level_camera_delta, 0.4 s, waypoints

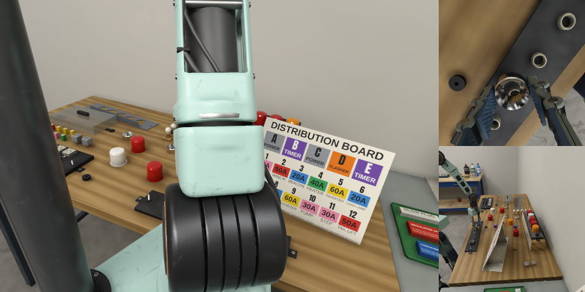R -26 490 565, 0 100 -1, 45 -1 -89, 45. Base. Camera 558, 4 49 87, 100 -8 0

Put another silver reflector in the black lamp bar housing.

R482520492501500500495
